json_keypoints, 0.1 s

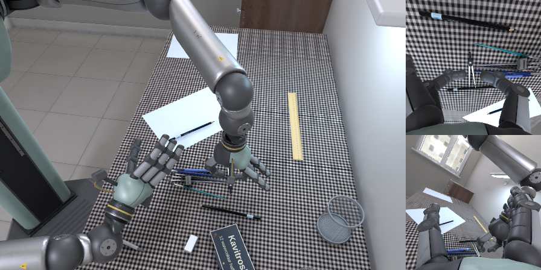R 492 196 210, -21 92 32, 84 0 55, 126, tips 0 -75 145, 23 74 147, 0 74 147, -23 74 147. L 632 320 49, -1 -1 -100, -89 -45 2, 22, tips 0 20 129, 23 -102 129, 0 -19 130, -23 -102 129. Camera 859 -85 758, -40 52 -76, 80 60 -1
{"right": {"points": [517.4, 85.2, 171.0, 430.9, 195.8, 169.4, 552.9, 196.0, 249.7], "thumb": [0.0, -75.3, 145.1], "index": [23.0, 73.7, 146.7], "middle": [0.0, 73.7, 146.7], "ring": [-23.0, 73.7, 146.7]}, "left": {"points": [633.4, 321.1, 169.1, 613.6, 310.1, 49.4, 650.7, 329.1, 48.8], "thumb": [0.0, 20.4, 129.0], "index": [23.0, -102.5, 129.0], "middle": [0.0, -19.0, 130.4], "ring": [-23.0, -102.5, 129.0]}}

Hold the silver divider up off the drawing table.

{"right": {"points": [516.7, 86.9, 170.8, 429.9, 197.4, 170.2, 552.3, 197.3, 250.0], "index": [23.0, 73.6, 146.8], "middle": [0.0, 73.6, 146.8], "ring": [-23.0, 73.6, 146.8]}, "left": {"points": [635.5, 318.8, 166.8, 616.7, 307.4, 47.0, 652.7, 328.6, 46.6], "thumb": [0.0, 20.3, 129.1], "index": [23.0, -103.3, 129.3], "middle": [0.0, -19.5, 130.5], "ring": [-23.0, -103.3, 129.3]}}
